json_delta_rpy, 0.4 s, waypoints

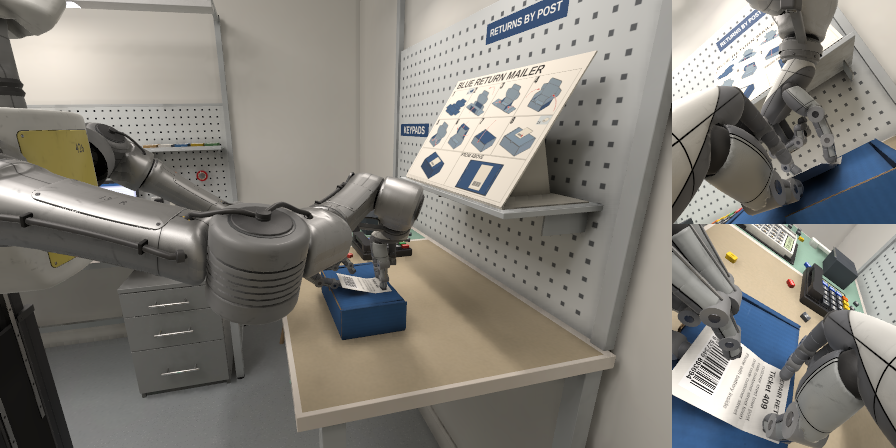R 708 -16 85, 1 1 -100, 17 98 1, 24, tips 14 22 134, 16 79 135, 7 47 80, -11 43 71. L 627 -12 98, 82 1 -57, -57 -10 -82, 9, tips 15 -32 135, 17 -67 135, 7 -47 80, -11 -43 71. Base. Camera 455 -704 425, 21 94 -28, 98 -22 -2

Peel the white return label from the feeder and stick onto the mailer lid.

{"right": {"position": {"x": -0.7, "y": -1.3, "z": -15.6}, "rotation": {"roll": -0.5, "pitch": 0.3, "yaw": 0.0}, "grip": 0.25, "thumb": {"thumb_x": -0.1, "thumb_y": 2.1, "thumb_z": 0.8}, "index": {"index_x": -1.0, "index_y": 7.1, "index_z": 0.0}, "middle": {"middle_x": 0.0, "middle_y": 0.0, "middle_z": 0.1}, "ring": {"ring_x": -0.7, "ring_y": 0.0, "ring_z": 0.1}}, "left": {"position": {"x": -7.0, "y": -0.5, "z": 0.8}, "rotation": {"roll": -0.1, "pitch": 0.2, "yaw": 0.0}, "thumb": {"thumb_x": 0.5, "thumb_y": 1.2, "thumb_z": -0.2}, "index": {"index_x": 0.6, "index_y": -0.3, "index_z": 0.4}, "middle": {"middle_x": 0.0, "middle_y": 0.0, "middle_z": 0.2}, "ring": {"ring_x": 0.0, "ring_y": 0.0, "ring_z": 0.1}}}
